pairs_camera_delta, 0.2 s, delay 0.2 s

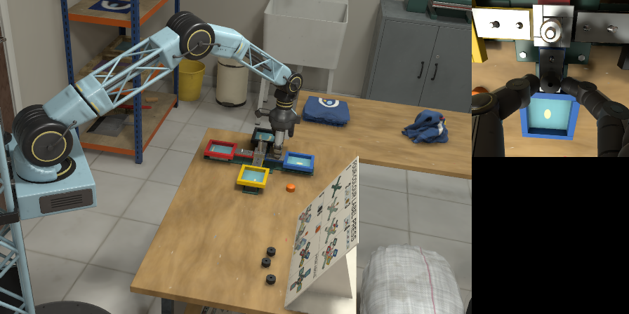R 160 -26 2078, -7 87 48, 20 -46 87, 26, tips 0 -26 176, 30 120 161, 0 24 178, -30 124 157. Base. Camera 1117, 7 -85 -52

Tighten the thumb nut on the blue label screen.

position x=+0 y=-1 z=+1 rotation rx=-0.2 ry=+5.9 rz=+3.3 grip=-20 thumb thumb_x=+0 thumb_y=+24 thumb_z=-10 index index_x=+0 index_y=-4 index_z=+4 middle middle_x=+0 middle_y=-35 middle_z=-16 ring ring_x=+0 ring_y=-7 ring_z=+6 | base forward=+0 left=+0 turn_left=+0.0
